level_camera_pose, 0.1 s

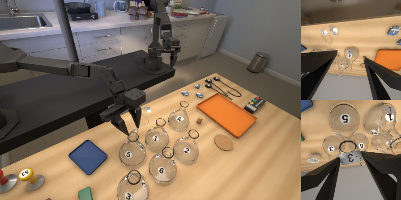R -22 415 306, 42 83 -38, 65 2 76, 44. L 119 378 685, 12 89 -45, 96 1 28, 56. Camera 591, 6 67 74, 100 -9 0
R495604326542583462565502576044 L530595421512589455596501528056

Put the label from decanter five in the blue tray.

R497604321542583463565502576041
